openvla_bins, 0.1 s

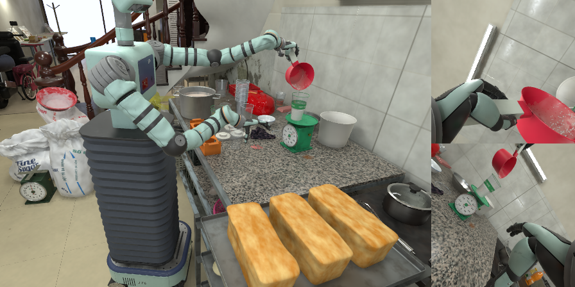R 196 -35 1155, 43 79 44, 85 -51 8, 81, tips 13 -23 96, 18 101 97, 3 101 98. L 414 -464 1323, 39 50 77, -80 59 2, 27, tips 12 -18 105, 17 -57 105, 4 -58 105. Base. Camera 731, 3 -88 -47

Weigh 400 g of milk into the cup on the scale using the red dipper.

128 128 128 128 128 128 255 128 128 128 128 128 128 128 128 128 125 122 131 121 128 126 37 128 128 128 128 128 128 128 128 128 128 128 128
